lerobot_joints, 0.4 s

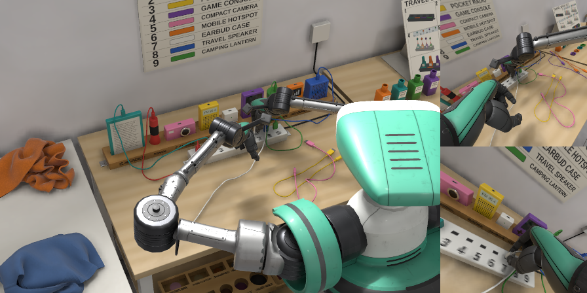R joints 92 15 -87 63 48 -62 64, 707 -29 62, 7 5 -100, 99 -9 7, 0, tips 14 37 124, 16 56 126, 6 45 63, -10 43 56, -22 42 51. L joints 109 61 -95 117 89 -47 46, 500 83 171, -14 -39 -91, -94 35 0, 13, tips 15 -27 124, 15 -67 125, 6 -43 74, -10 -40 66, -22 -39 60. Torso joints 200. Base. Camera -596 688 1324, 67 -31 -67, -41 -91 1
{"right_j1.pos": 91.6, "right_j2.pos": 15.1, "right_j3.pos": -87.2, "right_j4.pos": 63.3, "right_j5.pos": 48.1, "right_j6.pos": -62.0, "right_j7.pos": 63.8, "right_grip.pos": 0, "right_thumb_x.pos": 14.4, "right_thumb_y.pos": 37.2, "right_thumb_z.pos": 123.9, "right_index_x.pos": 16.0, "right_index_y.pos": 56.1, "right_index_z.pos": 125.8, "right_middle_x.pos": 6.5, "right_middle_y.pos": 45.0, "right_middle_z.pos": 62.6, "right_ring_x.pos": -10.2, "right_ring_y.pos": 43.1, "right_ring_z.pos": 56.1, "right_little_x.pos": -21.9, "right_little_y.pos": 41.8, "right_little_z.pos": 50.7, "left_j1.pos": 109.3, "left_j2.pos": 61.1, "left_j3.pos": -95.3, "left_j4.pos": 117.1, "left_j5.pos": 88.8, "left_j6.pos": -47.3, "left_j7.pos": 46.3, "left_grip.pos": 14, "left_thumb_x.pos": 14.6, "left_thumb_y.pos": -26.9, "left_thumb_z.pos": 124.2, "left_index_x.pos": 14.9, "left_index_y.pos": -66.8, "left_index_z.pos": 125.0, "left_middle_x.pos": 6.2, "left_middle_y.pos": -43.4, "left_middle_z.pos": 74.0, "left_ring_x.pos": -9.6, "left_ring_y.pos": -40.3, "left_ring_z.pos": 65.9, "left_little_x.pos": -21.6, "left_little_y.pos": -39.1, "left_little_z.pos": 59.9, "t1.pos": 199.9, "forward.pos": 0.0, "left.pos": 0.0, "turn_left.pos": 0.0}

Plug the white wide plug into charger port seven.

{"right_j1.pos": 92.2, "right_j2.pos": 15.9, "right_j3.pos": -86.5, "right_j4.pos": 64.0, "right_j5.pos": 49.5, "right_j6.pos": -61.8, "right_j7.pos": 61.0, "right_grip.pos": 0, "right_thumb_x.pos": 15.5, "right_thumb_y.pos": 46.1, "right_thumb_z.pos": 120.9, "right_index_x.pos": 18.0, "right_index_y.pos": 46.1, "right_index_z.pos": 121.8, "right_middle_x.pos": 6.5, "right_middle_y.pos": 45.0, "right_middle_z.pos": 62.5, "right_ring_x.pos": -10.6, "right_ring_y.pos": 42.5, "right_ring_z.pos": 55.8, "right_little_x.pos": -21.4, "right_little_y.pos": 41.5, "right_little_z.pos": 51.2, "left_j1.pos": 109.3, "left_j2.pos": 61.1, "left_j3.pos": -95.3, "left_j4.pos": 117.1, "left_j5.pos": 88.8, "left_j6.pos": -47.3, "left_j7.pos": 46.3, "left_grip.pos": 14, "left_thumb_x.pos": 14.7, "left_thumb_y.pos": -26.8, "left_thumb_z.pos": 124.2, "left_index_x.pos": 14.7, "left_index_y.pos": -66.4, "left_index_z.pos": 124.9, "left_middle_x.pos": 6.1, "left_middle_y.pos": -43.8, "left_middle_z.pos": 73.9, "left_ring_x.pos": -9.7, "left_ring_y.pos": -39.6, "left_ring_z.pos": 65.2, "left_little_x.pos": -21.5, "left_little_y.pos": -39.1, "left_little_z.pos": 59.9, "t1.pos": 200.0, "forward.pos": -0.1, "left.pos": -0.2, "turn_left.pos": 0.0}
